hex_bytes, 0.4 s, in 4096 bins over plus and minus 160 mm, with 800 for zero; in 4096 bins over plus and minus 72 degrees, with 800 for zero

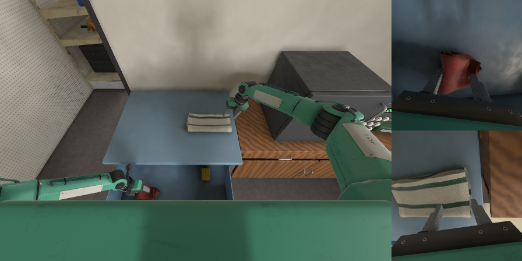R 209 663 587, -25 97 1, 97 25 -2, 60. L -306 873 198, 27 96 -1, 96 -27 -1, 59. Base. Head 0 54. Camera 1569, 0 81 58, 100 0 0

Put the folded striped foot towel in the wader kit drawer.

80E7FF80280C80080074585B9873878D0800809766800800800800800
